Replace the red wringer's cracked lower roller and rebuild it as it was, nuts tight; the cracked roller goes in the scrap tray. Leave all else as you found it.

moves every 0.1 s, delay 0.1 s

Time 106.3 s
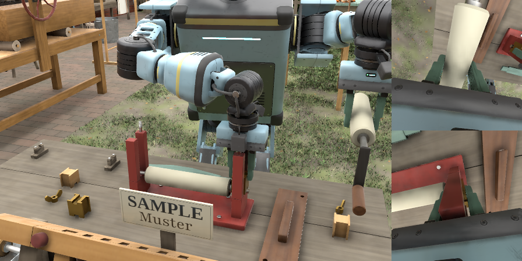C523 R523619455501600499594499467033e459557498 L581581439499600501405499532043e638530492

hold
hold
hold
R500497500
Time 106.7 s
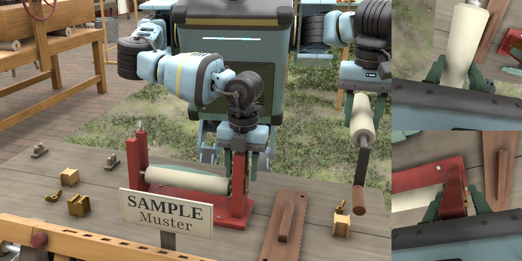C523 R523619455501600499594499467049e459557498 L581581439499600501405499532043e638530492

R500484500500501500500
R500468500500502500500
R499452501500507500500
R498442501500512500500e499469501
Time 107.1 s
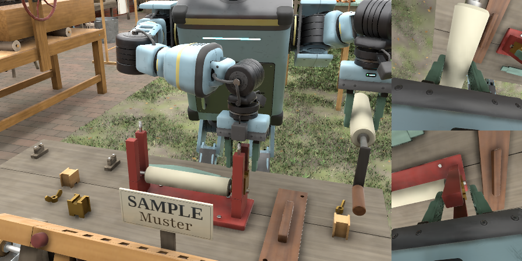C523 R523610455501600499594499465049e459553498 L581581439499600501405499532043e638530492

R490439500500516500500e494466503
R479444500500519500500e485468506
R461462501500522500500e470478508
R445482502500525500500e454490512
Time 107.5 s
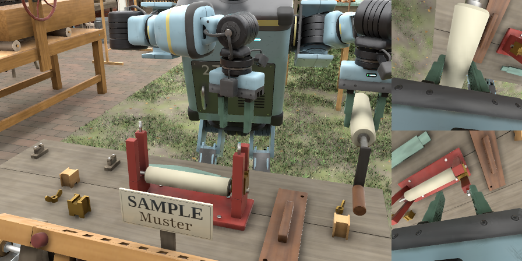C523 R517585455500600498581498442049e455540500 L581581439499600500405499532043e638530492

R437501502501524500500e449502514
R436509502501521500500e451506516
R437514502501520500500e453507519
R437513502500520500500
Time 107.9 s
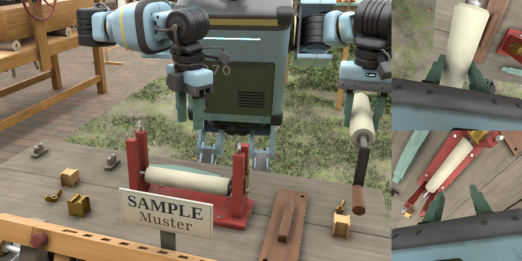C523 R490586456500600499557499418049e434539506 L581581439499600501405499532043e638530492

R437512502500520500500
R437513502500520500500
R437514502500520500500e467508524
R437513502500520500500e470506525
